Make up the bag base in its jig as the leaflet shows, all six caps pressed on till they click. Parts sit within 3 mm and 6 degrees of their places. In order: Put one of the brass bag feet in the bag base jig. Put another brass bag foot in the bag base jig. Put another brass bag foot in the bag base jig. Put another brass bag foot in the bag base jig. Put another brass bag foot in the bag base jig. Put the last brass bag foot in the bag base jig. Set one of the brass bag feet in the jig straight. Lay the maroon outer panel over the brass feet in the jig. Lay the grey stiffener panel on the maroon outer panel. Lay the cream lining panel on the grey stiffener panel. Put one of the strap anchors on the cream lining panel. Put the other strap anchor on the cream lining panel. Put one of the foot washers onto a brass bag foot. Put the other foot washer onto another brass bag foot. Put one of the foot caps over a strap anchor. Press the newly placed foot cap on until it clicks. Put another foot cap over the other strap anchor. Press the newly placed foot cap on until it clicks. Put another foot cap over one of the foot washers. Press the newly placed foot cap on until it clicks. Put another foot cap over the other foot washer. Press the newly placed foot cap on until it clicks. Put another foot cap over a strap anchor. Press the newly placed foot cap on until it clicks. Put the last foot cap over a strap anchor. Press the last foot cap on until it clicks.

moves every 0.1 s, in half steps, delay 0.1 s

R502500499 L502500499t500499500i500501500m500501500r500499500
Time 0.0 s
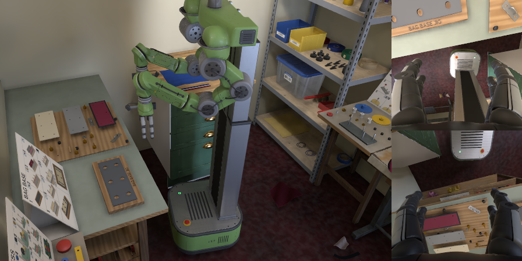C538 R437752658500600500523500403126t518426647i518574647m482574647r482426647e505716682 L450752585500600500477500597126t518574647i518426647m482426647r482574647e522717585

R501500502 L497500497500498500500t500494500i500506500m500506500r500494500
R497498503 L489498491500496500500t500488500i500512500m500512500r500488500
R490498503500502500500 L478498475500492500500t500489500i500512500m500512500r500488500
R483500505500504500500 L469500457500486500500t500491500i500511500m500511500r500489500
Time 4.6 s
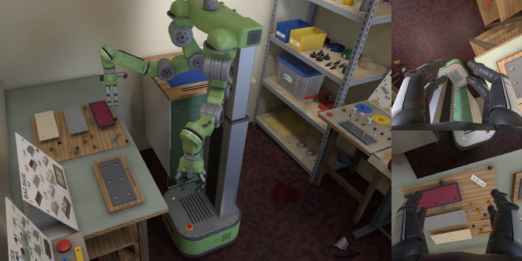C538 R397752650500600500521500402126t518426647i518574647m482574647r482426647e468715666 L505753493499600500400499510040t518528647i518472646m482472646r482528646e525716563

hold
hold
hold
hold
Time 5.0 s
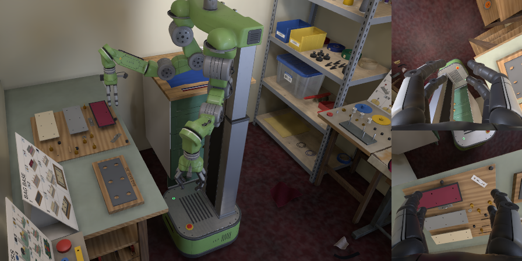C538 R397752651500600500521500402126t518426647i518574647m482574647r482426647e468715666 L505752493500600500401500510040t518528647i518472646m482472646r482528646e525716563

hold
hold
hold
R501502502 L501500502
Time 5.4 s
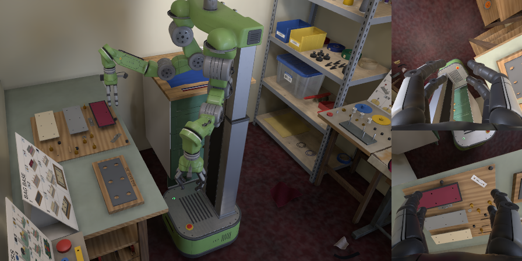C538 R397752651500600500521500402126t518426647i518574647m482574647r482426647e468715666 L505752493500600500401500510040t518528647i518472646m482472646r482528646e525716563

R500512500e500512500 L500510500e500512500
R502526499e500528500 L500526500e500528500
R502542501e500542500 L502542501e500542500
R502552501e500550500 L502552501e501550502
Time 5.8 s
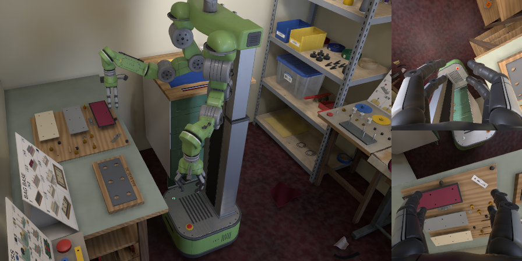C538 R397756651500600500521500402126t518426647i518574647m482574647r482426647e468718666 L505756493500600500401500510040t518528647i518472646m482472646r482528646e525718563

R501554502e500554500 L502554501e501554502
R501548502e500550500 L501548502e500550500
R501542502e500544500 L501542502e500544500
R502540501e500542500 L502540501e500542500
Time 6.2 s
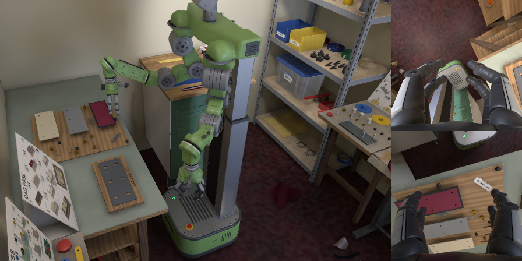C538 R397767651500600500521500402126t518426647i518574647m482574647r482426647e468729666 L505767493500600500401500510040t518528647i518472646m482472646r482528646e525729563

R502534501e500538500 L502534501e500538500
R501520502e498526499 L502520501e499526498
R501506502e498510501 L501506502
Re498502499 Le499502498
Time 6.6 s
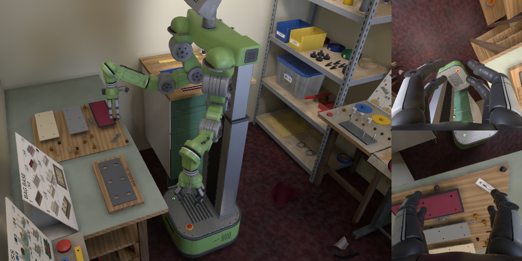C538 R397773651500600500521500402126t518426647i518574647m482574647r482426647e468737666 L505774493500600500401500510040t518528647i518472646m482472646r482528646e525737563

hold
hold
hold
R498502499500496500500
R490504494499492502500t500503500i500497500m500497500r500503500
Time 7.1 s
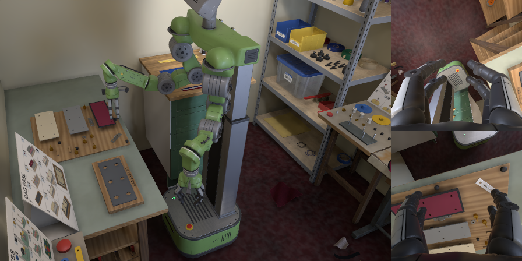C538 R397773651500600500522500402126t518426647i518574647m482574647r482426647e468737666 L505773493500600500401500510040t518528647i518472646m482472646r482528646e525737563

R482508486499486504500t500508500i500492500m500492500r500508500
R472510481499478504500t500512500i500488500m500488500r500512500
R463514473497472505500t500510500i500489500m500489500r500511500
R457518466498466507500t500508500i500489500m500489500r500511500
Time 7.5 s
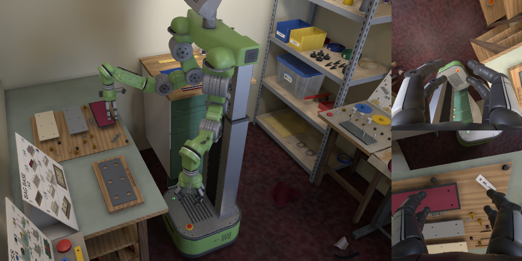C538 R392775647498600499534500406111t518436647i518563647m482563647r482437647e465738665 L505773493500600500401500510040t518528647i518472646m482472646r482528646e525737563

R457522464496464507500t500506500i500489500m500489500r500511500
R456522462496464507500t500505500i500489500m500489500r500511500
R458520460496464507500t500506500i500489500m500489500r500511500
R459518459494464508500t500507500i500489500m500489500r500511500
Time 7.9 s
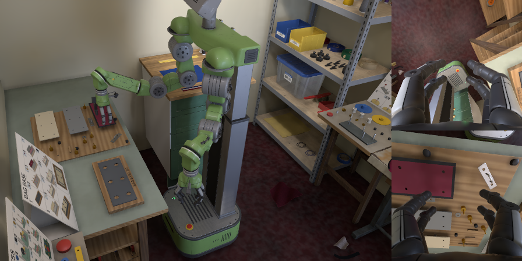C538 R382780639495600496557500418090t518445647i518550647m482550647r482450647e457741662 L505774493500600500401500510040t518528647i518472646m482472646r482528646e525737563

R461518459494464508500t500508500i500489500m500489500r500511500
R463518456494466508500t500508500i500489500m500489500r500511500
R465518456493466506500t500509500i500488500m500488500r500512500
R467516457493466506500t500509500i500488500m500488500r500512500
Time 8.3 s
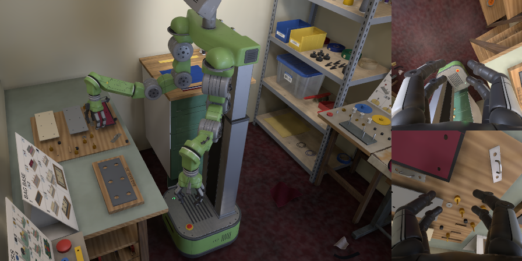C538 R373784630492599491576500435067t518454647i518537647m482537647r482463647e450742659 L505774493500600500401500510040t518528647i518472646m482472646r482528646e525737563

R473514462493468506500t500509500i500487500m500487500r500513500
R478512467493474504500t500512500i500494500m500494500r500506500
R485510477495482504500t500512499i500494499m500494499r500506499
R492508488497488503500t500513500
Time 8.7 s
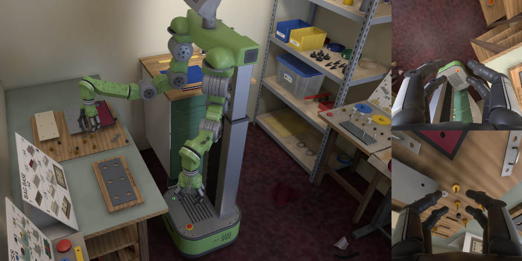C538 R367787622493599485588499452042t518467647i518525647m482525647r482475647e444741656 L505774493500600500401500510040t518528647i518472646m482472646r482528646e525737563

R499504496t500503499i500491498m500491498r500509498
Rt500511496i500480493m500480493r500520493
Rt500501500i500500501m500500501r500500501
Rt500509498i500494498m500494498r500506498
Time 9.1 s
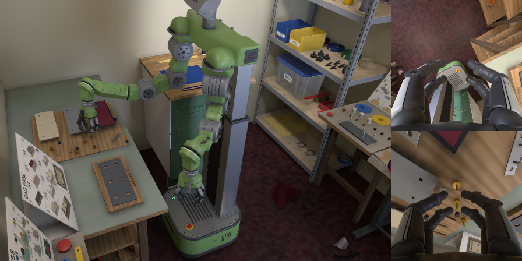C538 R367788621492598484590500456017t518479645i518512643m482512643r482488643e443741655 L505774493500600500401500510040t518528647i518472646m482472646r482528646e525737563

R501502502t500498502i500511503m500511503r500489503
R502510499i500507502m500507502r500493502
R502518499
R500526500
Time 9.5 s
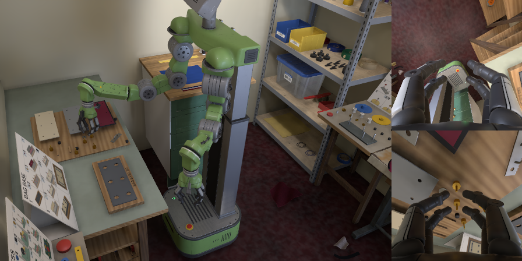C538 R367790621492598484590500456025t518479646i518520646m482520646r482480646e443742655 L505774493500600500401500510040t518528647i518472646m482472646r482528646e525737563

R500530500
R502530501
R502524501
R502516501
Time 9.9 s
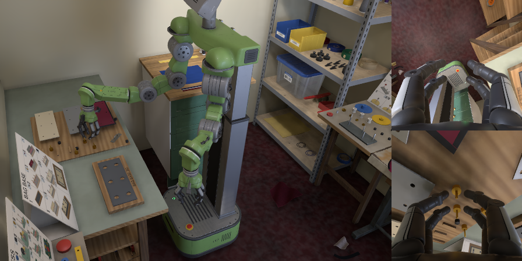C538 R367796620493598484590500456027t518478646i518521647m482521647r482479647e444744655 L505774493500600500401500510040t518528647i518472646m482472646r482528646e525737563

R501508502
hold
hold
Rt500503500i500497500m500497500r500503500
Rt500508500i500495500m500495500r500505500
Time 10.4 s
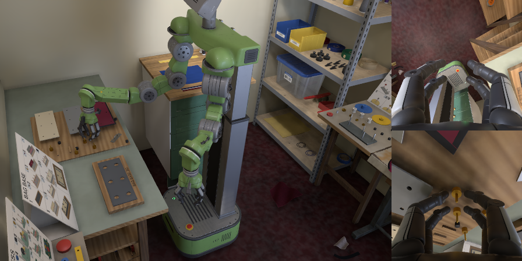C538 R367798620492598484590500456027t518478646i518521647m482521647r482479647e444745655 L505774493500600500401500510040t518528647i518472646m482472646r482528646e525737563

Rt500505500i500495500m500495500r500505500
Rt500505500i500495500m500495500r500505500
Rt500504500i500495500m500495500r500505500
Rt500503499i500496498m500496498r500504498
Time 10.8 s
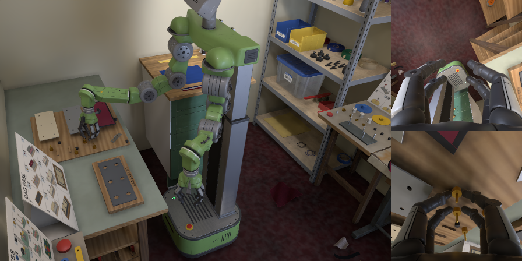C538 R367798620492598484590500456016t518484647i518517647m482516647r482484647e444745655 L505774493500600500401500510040t518528647i518472646m482472646r482528646e525737563

Rt500505498i500492497m500494497r500506497
hold
Rt500507498i500491497m500495499r500505499
hold
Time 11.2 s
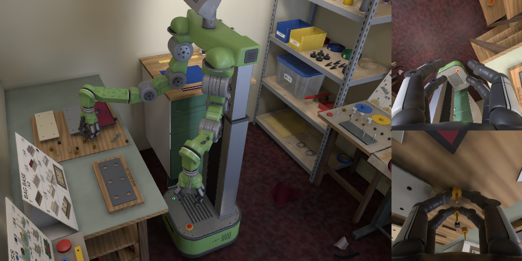C538 R367798620492598484590500456015t518485647i518516647m482510644r482490644e444745655 L505774493500600500401500510040t518528647i518472646m482472646r482528646e525737563

Ri500491497
Ri500490497
R502490501
R502478501m500499499r500501499
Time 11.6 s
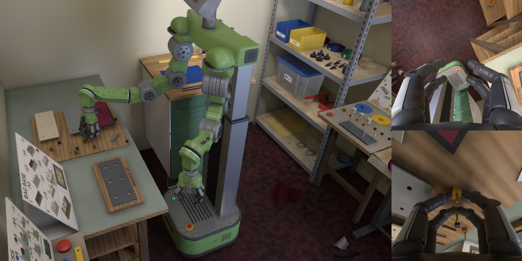C538 R367798620492598484590500456014t518486647i518516647m482508644r482492644e444745655 L505774493500600500401500510040t518528647i518472646m482472646r482528646e525737563

R502462499
R505452496500498500500
R520454476500492500500
R538464452502486499500
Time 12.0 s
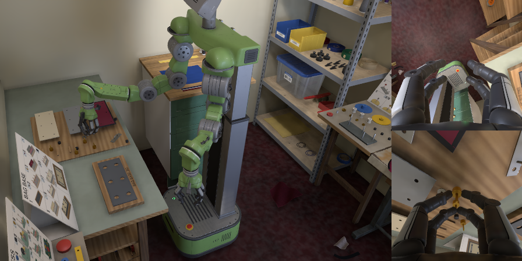C538 R367790619492598484590500456014t518485647i518516647m482507644r482493644e444743655 L505774493500600500401500510040t518528647i518472646m482472646r482528646e525737563

R556474432502482499500
R565482421500478500500
R568488418500476500500
R568492418499476498500
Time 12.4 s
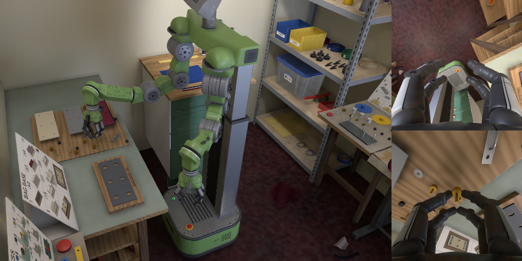C538 R379785604494599484595501470014t518486647i518516647m482507644r482493644e448742651 L505774493500600500401500510040t518528647i518472646m482472646r482528646e525737563

R568498418499476498500
R568498416498476499500
R570500418498476501500
R570500418500476500500
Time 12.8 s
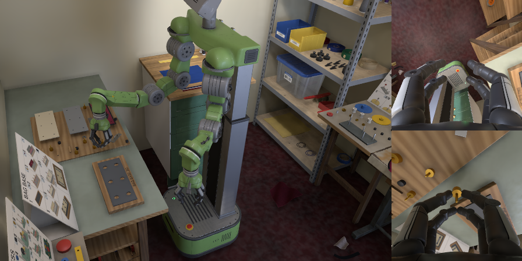C538 R393784586497599483599501487014t518486647i518516647m482507644r482493644e453742644 L505774493500600500401500510040t518528647i518472646m482472646r482528646e525737563

R569504420499476498500
R568506423498478499500
R560510431498480499500
R549510445500484500500
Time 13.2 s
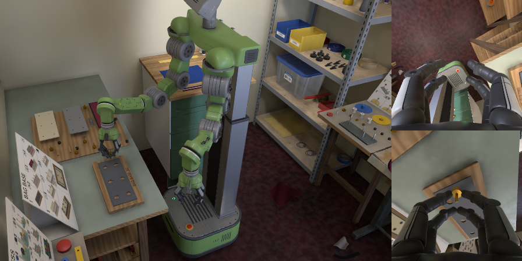C538 R408786569500599483600500504014t518486647i518516647m482507644r482493644e457742637 L505774493500600500401500510040t518528647i518472646m482472646r482528646e525737563

R533510464500488500500
R519510480
R510508493498498499500
hold
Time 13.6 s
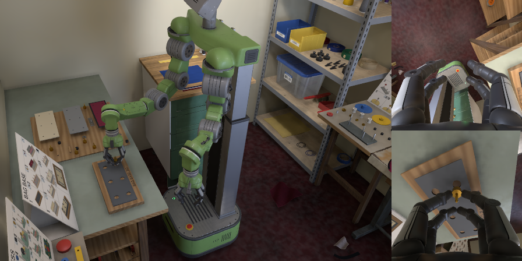C538 R414788561502599484599500511014t518486647i518516647m482507644r482493644e458742632 L505774493500600500401500510040t518528647i518472646m482472646r482528646e525737563

hold
hold
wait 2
R498506509
R497514511
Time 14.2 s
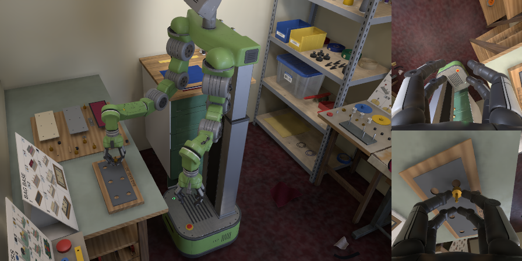C538 R414788561502599483599500511014t518486647i518516647m482507644r482493644e459742632 L505774493500600500401500510040t518528647i518472646m482472646r482528646e525737563

R499518511
R500516506
R501512504
R501506502
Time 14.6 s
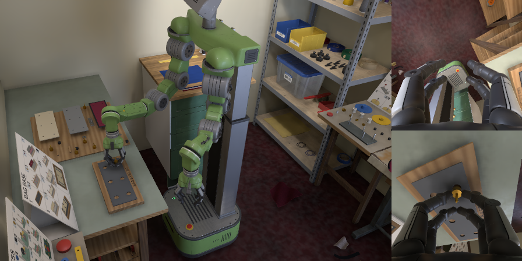C538 R414792563502599483599500511014t518485647i518516647m482507644r482493644e459743634 L505774493500600500401500510040t518528647i518472646m482472646r482528646e525737563

R501506502
R501506502
hold
R501500502t500505498i500493498
